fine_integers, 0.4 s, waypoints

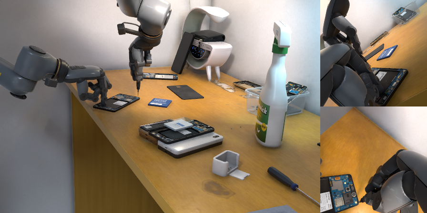R 577 -165 71, 1 -1 -100, 43 90 -1, 0, tips 19 39 122, 24 53 124, 6 55 124, -14 43 56. L 464 -154 16, 46 -13 -88, -85 23 -48, 0, tips 23 -44 81, 23 -40 120, 6 -44 75, -13 -40 67. Base. Camera -174 -1048 377, 65 68 -32, 73 -68 4
57673,-16479,7082,6993,30555,-115,0,1873,3935,12227,2408,5347,12374,560,5528,12449,-1358,4308,5626,46437,-15407,1599,-16935,22088,-5725,0,2345,-4374,8067,2291,-4011,12046,560,-4371,7505,-1313,-4047,6662,0,0,0

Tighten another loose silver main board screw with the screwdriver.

57553,-16365,7117,-4661,30988,13,0,1952,6067,11249,2310,4267,11888,560,4027,11646,-1350,4316,5628,46518,-15229,900,-16937,22106,-5582,0,2345,-4386,7993,2286,-3755,11936,560,-4357,7559,-1309,-4047,6651,1,-4,-1
